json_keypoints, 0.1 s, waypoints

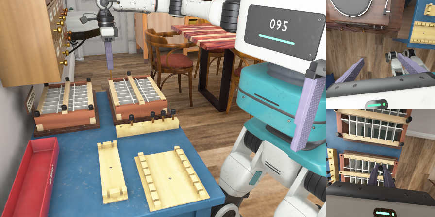R 356 -638 907, 0 1 -100, -23 -97 -1, 17. L 330 290 1029, 0 0 -100, 0 -100 0, 128. Base. Camera 676 406 1263, -43 -77 -47, -87 49 0
{"right": {"points": [356.3, -639.2, 1026.6, 360.4, -620.3, 906.7, 352.1, -655.9, 906.4]}, "left": {"points": [330.1, 289.9, 1149.2, 330.2, 215.8, 1029.2, 330.2, 363.8, 1029.2]}, "base": [0.0, 0.0, 0.000]}

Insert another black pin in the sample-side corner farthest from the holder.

{"right": {"points": [337.1, -713.6, 1016.6, 340.4, -700.0, 896.6, 334.2, -726.8, 896.6]}, "left": {"points": [329.7, 290.2, 1149.2, 329.6, 216.2, 1029.2, 329.6, 364.2, 1029.2]}, "base": [0.1, 0.1, 0.000]}
